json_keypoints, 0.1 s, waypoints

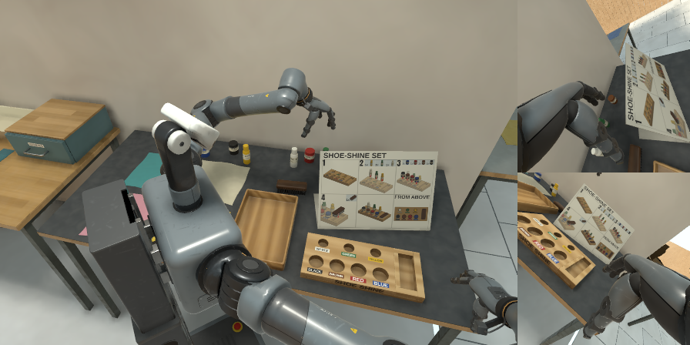R 614 -416 175, 9 15 -98, 51 84 17, 96, tips 17 -13 122, 29 106 123, 6 107 125, -18 107 121. L 577 218 356, 0 0 -100, -100 -1 0, 96, tips 17 10 123, 29 -105 124, 6 -105 125, -13 -40 67. Base. Camera -25 -545 994, 33 68 -66, 89 -46 -3
{"right": {"points": [602.8, -433.4, 293.3, 584.0, -464.4, 165.1, 643.7, -367.0, 185.3], "thumb": [16.9, -12.7, 121.9], "index": [29.1, 106.0, 123.5], "middle": [5.6, 107.0, 124.6], "ring": [-18.0, 106.8, 121.1]}, "left": {"points": [576.8, 217.7, 475.6, 518.7, 216.9, 355.7, 634.7, 218.6, 355.6], "thumb": [17.0, 10.2, 122.6], "index": [28.9, -104.8, 123.7], "middle": [5.6, -105.3, 124.5], "ring": [-13.1, -40.2, 66.8]}, "base": [0.0, 0.0, 0.000]}

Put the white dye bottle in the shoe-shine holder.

{"right": {"points": [603.4, -432.5, 293.3, 584.6, -463.6, 165.0, 644.3, -366.2, 185.1], "thumb": [16.8, -12.7, 121.9]}, "left": {"points": [581.8, 271.3, 455.6, 527.5, 271.3, 335.7, 636.1, 271.3, 335.6], "thumb": [17.0, 1.6, 124.8], "index": [28.8, -97.4, 125.3], "middle": [5.6, -101.1, 124.5], "ring": [-13.0, -39.8, 66.4]}, "base": [-0.1, 0.0, 0.000]}
